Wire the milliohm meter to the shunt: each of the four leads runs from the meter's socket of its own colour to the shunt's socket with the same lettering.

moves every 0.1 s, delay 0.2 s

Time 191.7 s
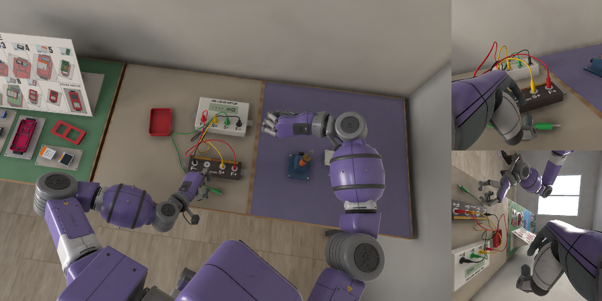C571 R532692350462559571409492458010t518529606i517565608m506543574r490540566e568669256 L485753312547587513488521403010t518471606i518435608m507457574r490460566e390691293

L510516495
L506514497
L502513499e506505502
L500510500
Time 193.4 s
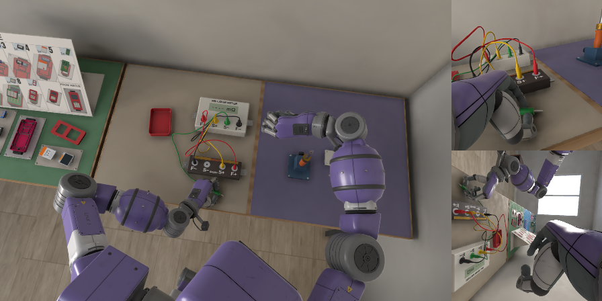C571 R532692349462559571409492458010t518529606i517565608m506543574r490540566e568669256 L491763309548587512488520403004t518468607i519441608m507457574r490460566e397700294

Lt499498499i500502498m500500499
Lt499495497i501505496m500500497r500500497
Lt499494497i501507496
L499501502i501506497m500500497
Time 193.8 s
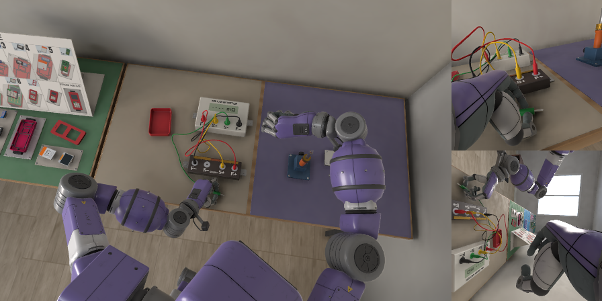C571 R532692349462559571409492458010t518529606i517565608m506543574r490540566e568669256 L492763309548587512488520403002t519467606i519443608m507457574r490460566e397700294

L499499502t499494498i501507497m500500497r500500497
L500494501t499494497m500500497
L500488500t499495498m500500497r500500497
L500481500t499497499i501504498m500500497r500499497
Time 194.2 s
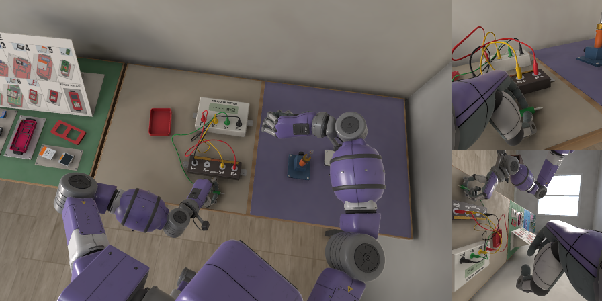C571 R533692350462559571409492458010t518529606i517565608m506543574r490540566e568669256 L491763309547587513488520403001t519466606i519444608m507456570r490460562e397700295

L500478500t499498499m500500497
L500480500
L500486500m500499499r500499499
L500492500r500499500
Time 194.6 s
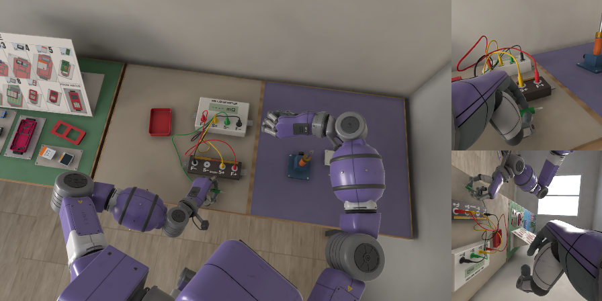C571 R532692350462559571409492458010t518529606i517565608m506543574r490540566e568669256 L491756309547587513488521403001t518466607i519444608m507456567r490459559e396697295

hold
hold
hold
L500497501502501502500t499495498i501506497
